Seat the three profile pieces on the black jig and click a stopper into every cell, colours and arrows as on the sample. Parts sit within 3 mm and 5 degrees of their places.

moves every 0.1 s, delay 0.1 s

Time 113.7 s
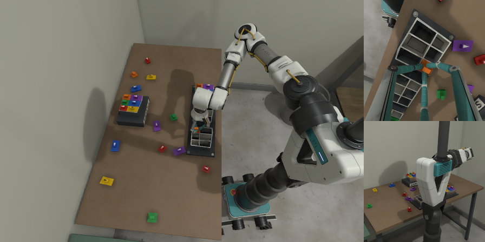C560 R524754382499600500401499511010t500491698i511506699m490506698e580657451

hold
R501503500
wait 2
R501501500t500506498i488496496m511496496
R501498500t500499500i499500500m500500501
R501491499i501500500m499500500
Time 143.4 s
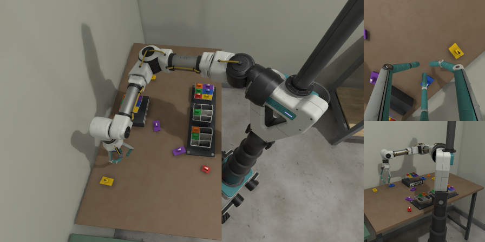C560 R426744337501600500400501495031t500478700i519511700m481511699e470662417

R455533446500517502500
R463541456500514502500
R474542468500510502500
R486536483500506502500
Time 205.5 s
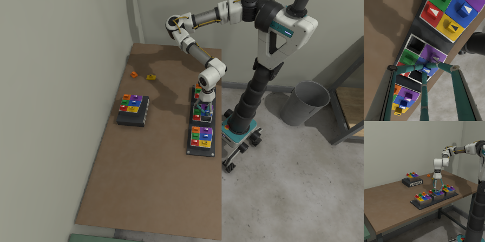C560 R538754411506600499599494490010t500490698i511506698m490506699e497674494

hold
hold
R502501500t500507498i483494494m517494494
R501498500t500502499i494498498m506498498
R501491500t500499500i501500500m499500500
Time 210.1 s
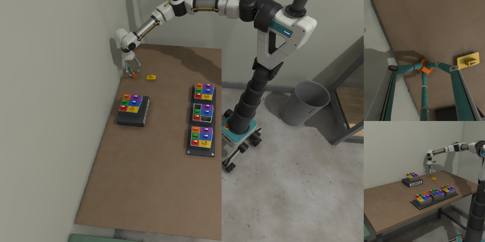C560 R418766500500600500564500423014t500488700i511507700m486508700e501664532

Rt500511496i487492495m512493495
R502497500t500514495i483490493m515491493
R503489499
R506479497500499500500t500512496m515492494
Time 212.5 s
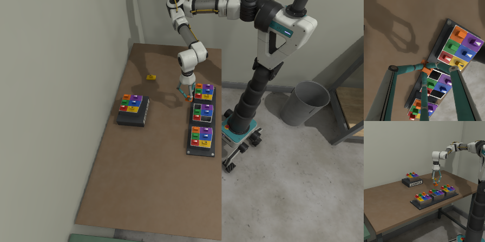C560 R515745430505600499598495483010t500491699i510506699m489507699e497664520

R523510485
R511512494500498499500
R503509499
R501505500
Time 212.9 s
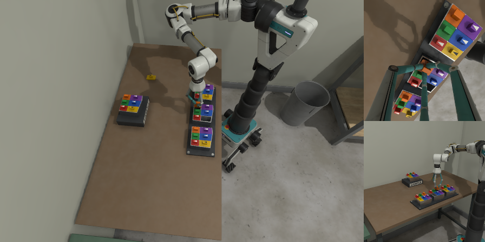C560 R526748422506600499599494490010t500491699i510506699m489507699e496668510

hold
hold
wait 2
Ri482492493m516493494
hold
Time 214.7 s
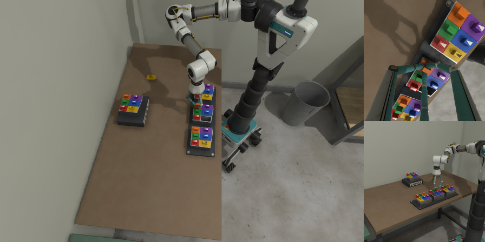C560 R525752422506600500599494491010t500491699i510506699m489507699e496669510

R502506500
R502505500t501509497i481492492
Rt501510497m517492494
Rt501511496i478490490m519491492
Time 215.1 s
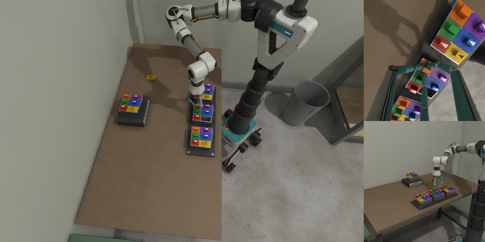C560 R525754422506600500599494491010t500491699i510506699m489507699e496670510

Rt501513495i476489489m521490491
Rt501514495m522489490
R502503500t501513496m522490491
Rt501510497i482492493m517492494
R502501500t500503499i494497498m506497498
R502498500t500499500i501500500m499500500
R502491500t500498500i501501500m499501500
R500484501t500498500i501501500m499501500
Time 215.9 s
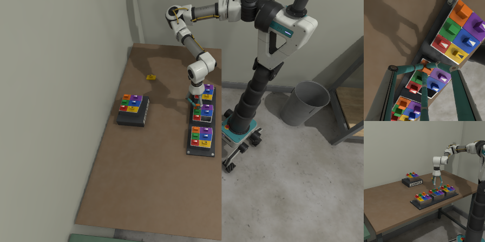C560 R525753422506600500599494491014t500489699i512507700m487508699e496670510

R494477507t500498500i501501500m499501500
R485476516500499501500t500494500i504503500m496503500
R470482530t500491501i507504500m493504500
R458490541500499501500t500492501m495502500
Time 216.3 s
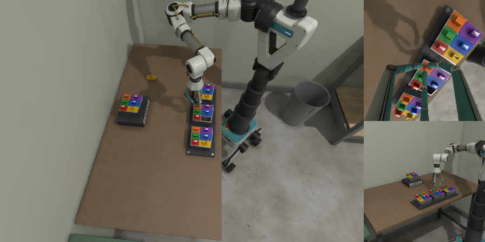C560 R522747426506600500599494491021t500485699i515509700m484510700e496667513

R449496549500499501500
R447499551500498502500t500498500
R446499552
R446499552500498502500t500499500
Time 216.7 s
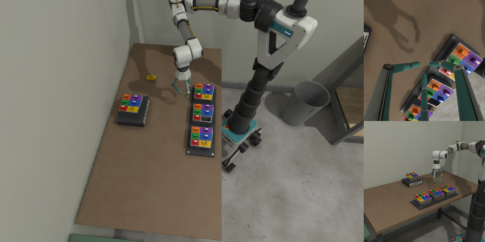C560 R504746442504600500600496493032t500478700i519511700m480511700e500661531

R445499552
R445499552500499502500
R445498552501499502500
R446499552501498502500
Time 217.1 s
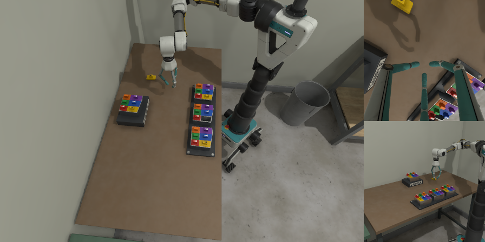C560 R484746460503600499600497495032t500478700i519511700m480511700e507657546

R446501552501498502500
R446506552500499502500
R446517551500499502500
R449528549500499502500e503498505
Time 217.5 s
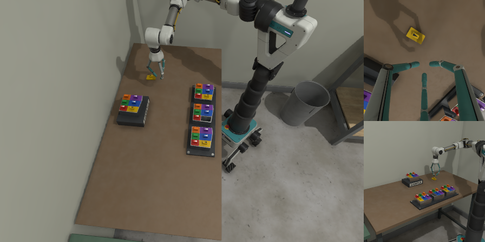C560 R462748481502600500600498496032t500478700i519511700m480511700e512654555

R459537540500499502500
R469539529500499502500
R484535517
R494527508
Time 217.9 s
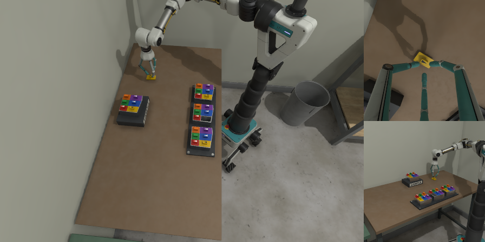C560 R450760492501600500600499498032t500478700i519511700m480511700e512655554

R500515502
R502506499
hold
hold
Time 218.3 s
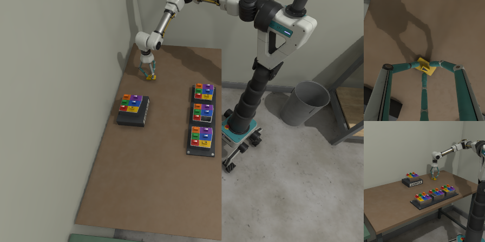C560 R449766493500600500600500498032t500478700i519511700m480511700e511657552

hold
R501500500t500503500i498498500m503499500
Rt500505500i496497500m504497500
R501500499t500505500i496497500m504497500
Rt500505500i495498500m504497500
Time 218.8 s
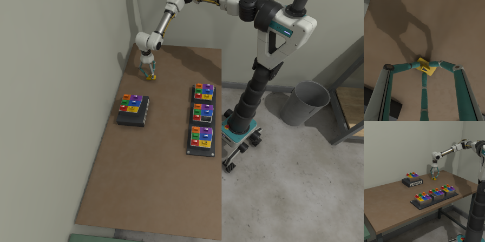C560 R449766493500600500600500498025t500482700i516509700m483510700e511657552

Rt500505500i495498500m505498500
Rt500505500i496498500m505498500
Rt500505500i496497500m505498500
Rt500503499i496497499m504498499
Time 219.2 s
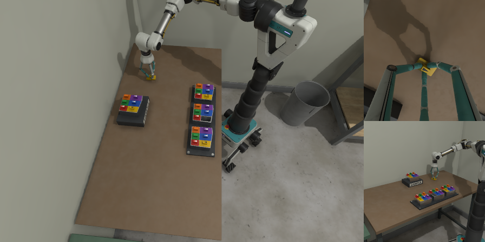C560 R449766493500600500600500498015t500487700i512507700m488507700e511657552

Rt500509496i488493495m511493495
R502497500t500515494i480489491m519489491
R502490500t500516494i479488490m521488490
R504480497500503501500
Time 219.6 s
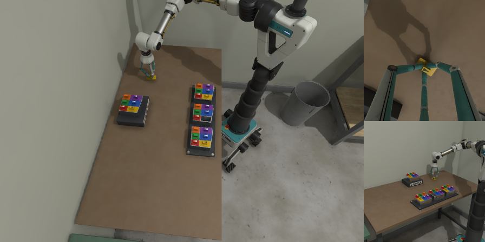C560 R449766493500600500600500498011t500490699i511506699m489506699e511657552

R513466488500512501500t500514495m520489491
R525455476501523501500
R538449462500537500500i479489491
R548450453500546500500
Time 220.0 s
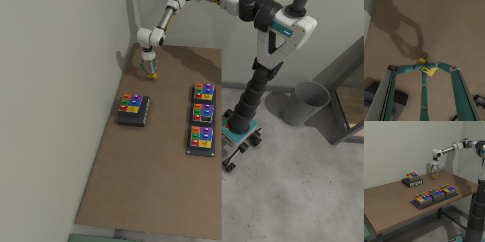C560 R453755488499600500598501481010t500490699i511506699m489506699e512654554

R553461448500552500500
R555474446500554500500
R555487445500555500500
R555494445499555500500e484507475
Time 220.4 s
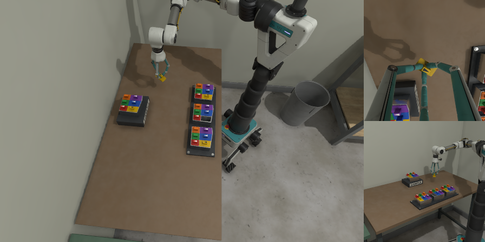C560 R473742468498600501563502422010t500490698i511506699m489506699e510654551

R555498446499555501500e482508469
R555499446499555501500
R555499446498555501500t500513495i479490491m521490491
R556499446498555500500
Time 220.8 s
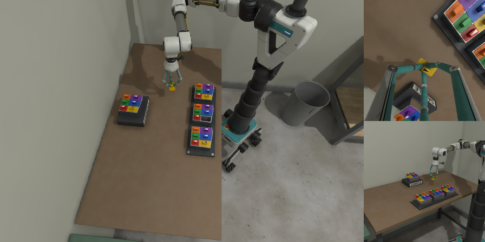C560 R490742451497600501510502401010t500490698i511506699m489506699e505657542

R555499446498555501500
R555498446498555501500e484516446
R555499446497555501500
R555499446497555501500
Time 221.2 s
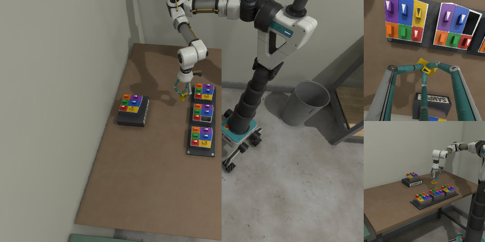C560 R508742432496600501447499415010t500490698i510506699m489506699e498663524

R555499446497555501500
R555499446497555501500
R553499447497553501500t500512496i478490491m522491491
R550500452497550501500e509520438
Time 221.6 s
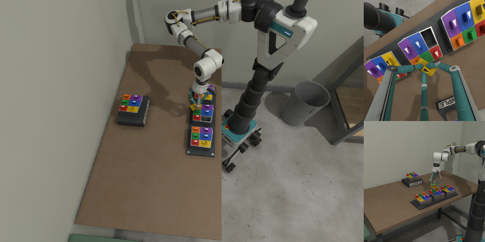C560 R527742413496600501406496465010t500490698i510506699m489506699e496671500

R538507464497538500500e510517456
R525514477498525500500
R512519489499512500500
R506518497499505500500
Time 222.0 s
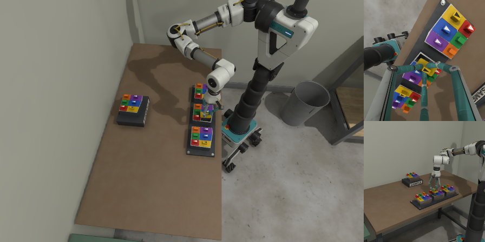C560 R539745401495600501400495507010t500491698i511506699m489506699e499677482

R502512499
R502506500
R501502500
Ri477491490
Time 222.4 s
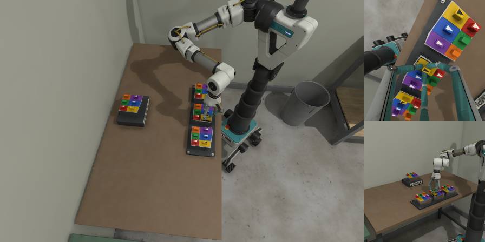C560 R540749400495600500401496510010t500491698i511506699m489506699e500681481

hold
Rt500511496m523492490
hold
R502499500501500501500
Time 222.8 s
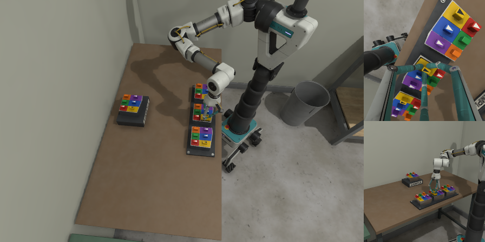C560 R540750400496600500401496510010t500491698i510507699m489506699e500681481

R502501500
R503503500501500502500
R503506500
R502508501501500501500
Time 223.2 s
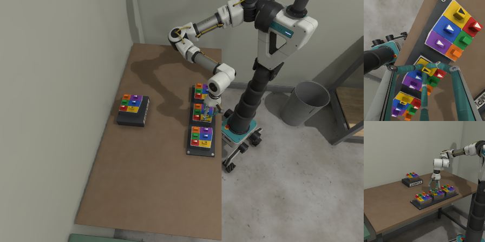C560 R540750401494600501401494510010t500491698i510507699m489507699e500681480

R501509500
R501508500
R501507500
R501505500
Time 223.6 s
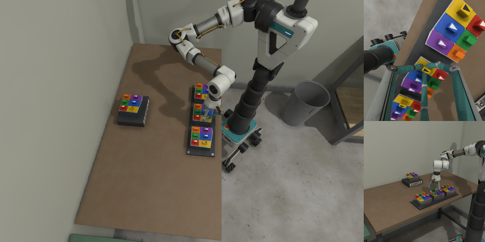C560 R540754401494600502401494510010t500491698i510507699m489507699e501683480

hold
R501503501
Rt500510497i477492491m523492491
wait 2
R501501501t500505499i488496496m512496496
R501498501t500500499i500500501m500500501
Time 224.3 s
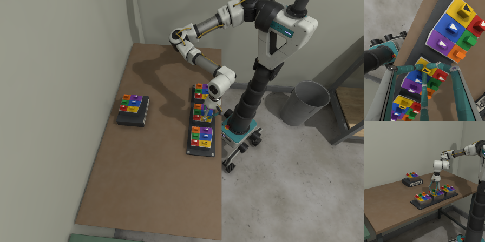C560 R540754401494600501401494510010t500491698i510507699m489507699e501683480

R500490501t500499500i501500500m499500500
R497481501t500499500i501501500m499501500
R484466502500500499500t500498500i500501499m499501499
R467454503500500498500t500498499i501502499m498502499e487469517
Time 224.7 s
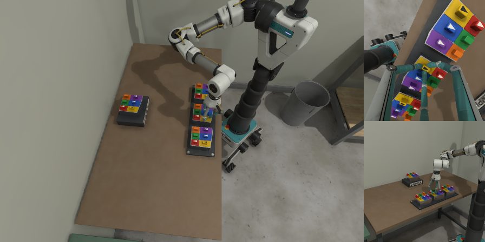C560 R539750401494600502401494510015t500488699i513508700m488507699e501682480

R448447505499500497500t500491500i507504500m492504500e485463527
R437448506499500496500t500490501e486463532
R443457506i505502501
R457468505500500497500t500497501i502501500
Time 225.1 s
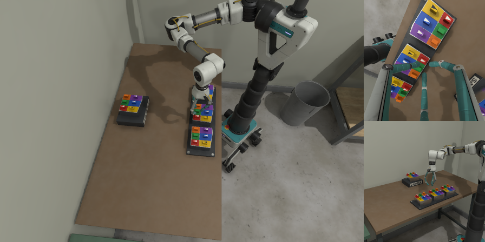C560 R521733402498600500400498510031t500479699i519511699m481511699e496671488

R477482502
Ri501500500
Rt500499500
hold
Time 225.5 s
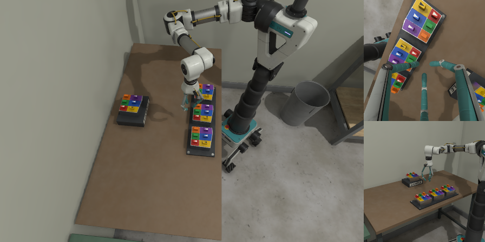C560 R513727403500600501400500510034t500477699i520512699m480511699e495666492

R501499500
R501499500
hold
hold
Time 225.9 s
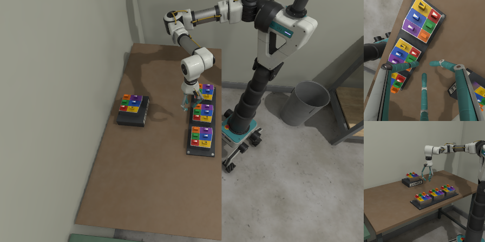C560 R513727403500600501400500510034t500476699i521512699m480511699e495666492

hold
hold
hold
hold
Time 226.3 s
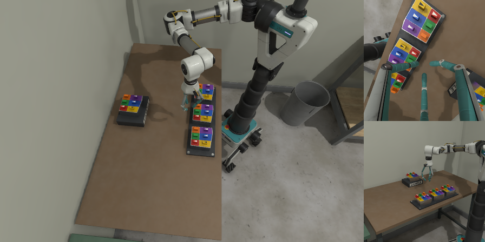C560 R513727403500600501400500510034t500476699i521512699m480511699e495666492

done
